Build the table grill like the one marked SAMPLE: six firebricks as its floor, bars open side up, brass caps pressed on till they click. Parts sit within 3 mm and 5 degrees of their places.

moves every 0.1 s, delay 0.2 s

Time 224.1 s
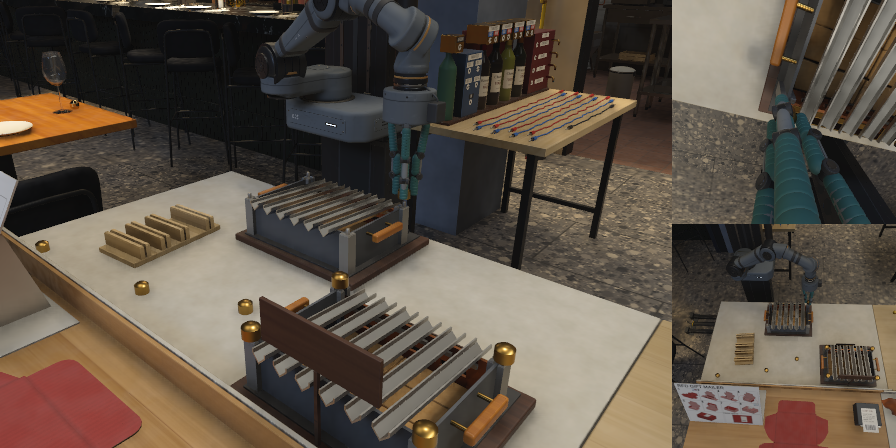C524 R536600517499600494406497467024e501512567

R500507500
R500507500
R500507500
R500507500
R500508500
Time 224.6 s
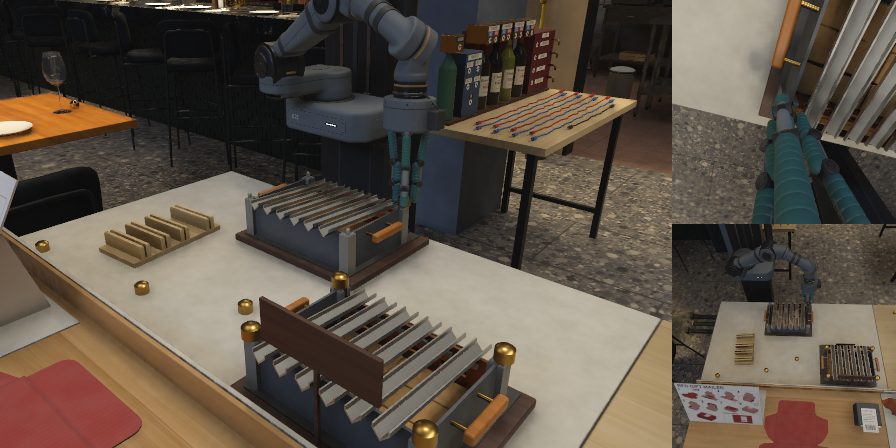C524 R536604517499600492406497466024e501514568

R500509500
hold
hold
R500507500
R500504500
R500501500
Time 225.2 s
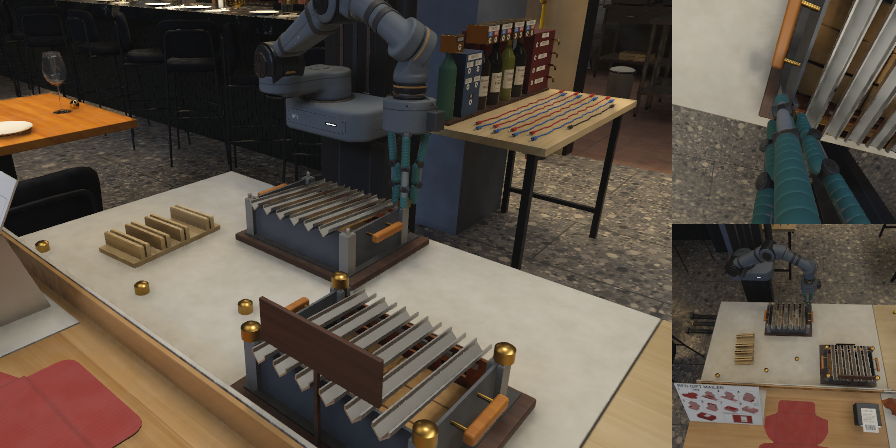C524 R536604517500600492406497466024e501514567

R500499500
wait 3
R500498500
hold
hold
R500498501499500500510
R500498501499500500506
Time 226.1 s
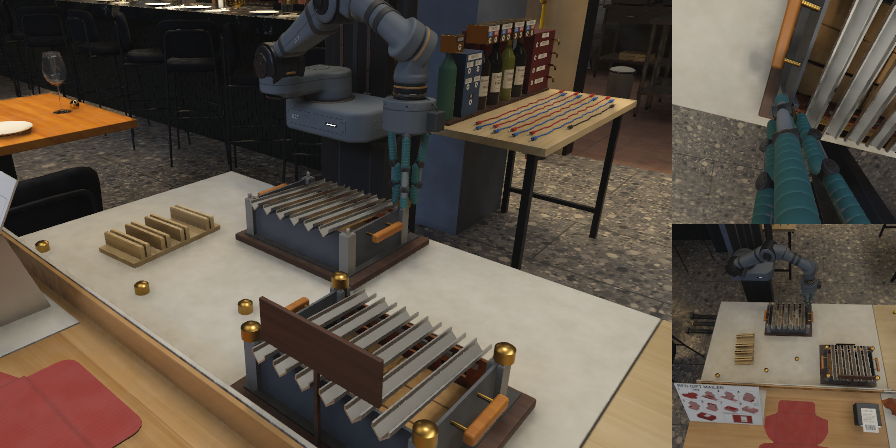C524 R536604517500600493406497466024e501514567

hold
hold
hold
hold
hold
